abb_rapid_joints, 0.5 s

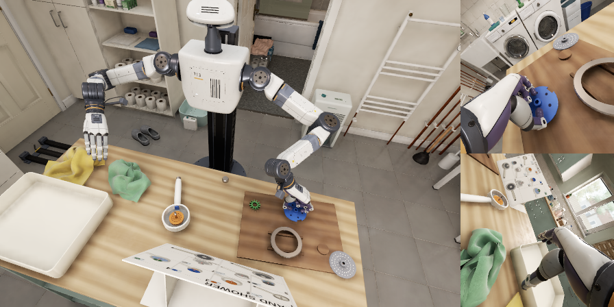R joints 35 69 -22 122 69 -58 -7, 540 -291 193, 40 -6 -91, 69 68 26, 96, tips 15 -12 123, 21 106 124, 4 106 125, -13 107 122, -28 104 102. L joints 39 67 -50 108 34 -105 125, 486 481 22, 14 5 -99, 4 -100 -5, 19, tips 16 -23 106, 17 -69 108, 6 -44 74, -10 -40 66, -21 -39 60. Torso joints 630. Base. Camera 1016 312 845, -67 -15 -73, -25 97 4
T_ROB_R: MoveAbsJ [34.8,69.4,-21.9,121.7,69.2,-57.6,-6.9], vmax, fine, tool0;
T_ROB_R: g_MoveTo 96.0;
T_ROB_R: Set_thumb [15.0,-12.0,123.1];
T_ROB_R: Set_index [21.1,105.7,124.2];
T_ROB_R: Set_middle [4.0,106.2,125.3];
T_ROB_R: Set_ring [-12.5,106.7,121.6];
T_ROB_R: Set_little [-28.1,104.4,102.2];
T_ROB_L: MoveAbsJ [39.5,67.0,-49.8,107.7,34.0,-105.2,124.7], vmax, fine, tool0;
T_ROB_L: g_MoveTo 18.5;
T_ROB_L: Set_thumb [16.4,-23.0,106.1];
T_ROB_L: Set_index [16.9,-69.5,107.7];
T_ROB_L: Set_middle [6.4,-43.7,73.8];
T_ROB_L: Set_ring [-10.1,-39.9,66.0];
T_ROB_L: Set_little [-21.0,-38.8,59.6];
Set_torso [630.3];
Set_base [0.0,0.0,0.0];

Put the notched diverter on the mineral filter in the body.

T_ROB_R: Set_thumb [14.9,-11.9,123.1];
T_ROB_R: Set_ring [-12.6,106.7,121.6];
T_ROB_L: MoveAbsJ [39.0,66.8,-50.0,107.5,33.6,-104.6,125.0], vmax, fine, tool0;
T_ROB_L: g_MoveTo 10.5;
T_ROB_L: Set_thumb [17.2,-26.9,105.8];
T_ROB_L: Set_index [17.4,-65.7,106.6];
T_ROB_L: Set_middle [6.4,-43.7,72.5];
T_ROB_L: Set_ring [-10.1,-39.9,64.4];
T_ROB_L: Set_little [-20.6,-38.8,58.0];
Set_base [0.0,0.2,0.0];
